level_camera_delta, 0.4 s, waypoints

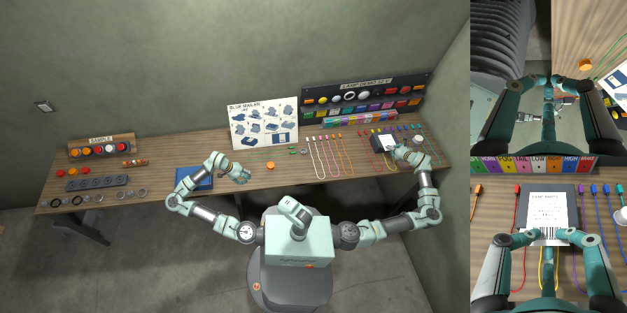R 775 1307 852, -6 65 76, 89 38 -26, 27, tips 0 -22 146, 18 11 145, -18 10 145. L -67 1230 665, 53 85 2, -46 27 85, 9, tips 0 13 146, 11 -6 146, -11 -6 146. Base. Camera 2238, -9 83 55, 99 10 0

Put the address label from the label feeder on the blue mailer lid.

R500503507500500500493t500505501i497498501m503498501 L500500500500500500501t500500500i501499500m500500500 B500500500
